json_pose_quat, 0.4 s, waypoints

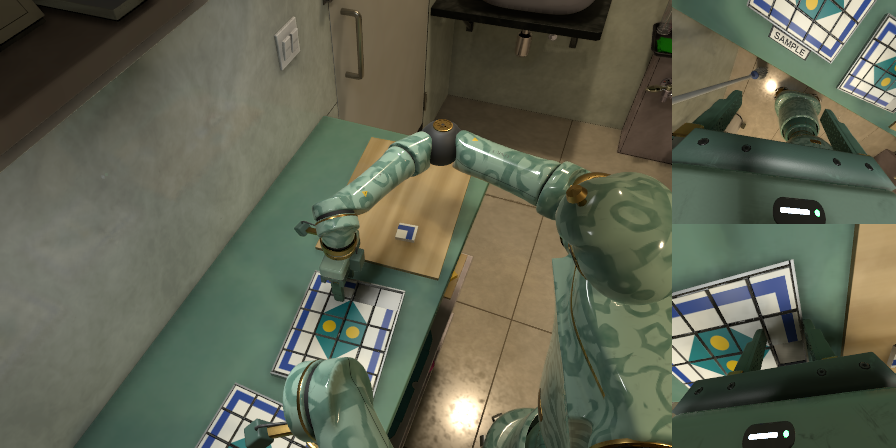R 558 -165 880, -1 0 -100, -15 -99 0, 52. L 477 250 1087, 1 0 -100, 1 -100 0, 110. Base. Camera 391 454 1801, 17 -64 -75, -98 -18 -8
{"right": {"position": [0.558, -0.165, 0.880], "rotation": [0.002, -0.997, 0.074, 0.003], "gripper": 0.052}, "left": {"position": [0.477, 0.250, 1.087], "rotation": [0.001, 1.000, 0.005, 0.005], "gripper": 0.110}, "base": [0.000, 0.000, 0.000]}

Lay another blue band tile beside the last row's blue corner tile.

{"right": {"position": [0.558, -0.168, 0.889], "rotation": [0.001, -0.997, 0.074, 0.002]}}
